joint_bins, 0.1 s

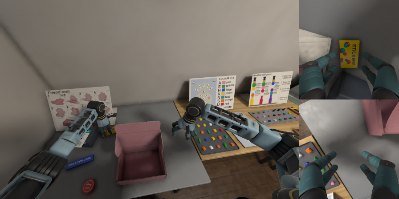R joints 44 61 -55 116 72 -89 -20, 416 -238 913, 0 9 -100, 38 92 9, 58, tips 19 -37 131, 19 37 131, -19 37 131, -19 -37 131. L joints 47 19 -39 59 40 -91 36, 573 226 825, 0 0 -100, -96 -28 0, 61, tips 19 38 131, 19 -39 131, -19 -38 131, -19 39 131. Torso joints 736. Base. Camera 137 -13 1445, 75 -11 -66, -15 -99 0

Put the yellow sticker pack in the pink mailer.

128 128 128 128 128 128 128 133 128 128 128 128 128 128 128 128 128 128 128 128 128 127 128 124 127 131 127 126 128 128 128 128 129 128 128 129 128 128 127 128 128 128 128 128
